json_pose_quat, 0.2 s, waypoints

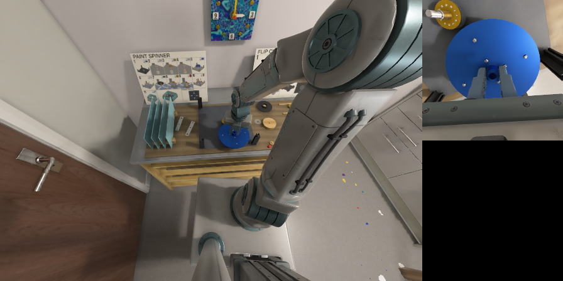R 388 58 85, 0 0 -100, -19 -98 0, 20. Base. Camera -8 153 660, 51 3 -86, 5 -100 0
{"arm": {"position": [0.388, 0.058, 0.085], "rotation": [0.001, -0.996, 0.095, 0.001], "gripper": 0.020}, "base": [0.000, 0.000, 0.000]}

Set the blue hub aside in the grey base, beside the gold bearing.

{"arm": {"position": [0.386, 0.060, 0.068], "rotation": [0.001, -0.995, 0.097, 0.001], "gripper": 0.014}}
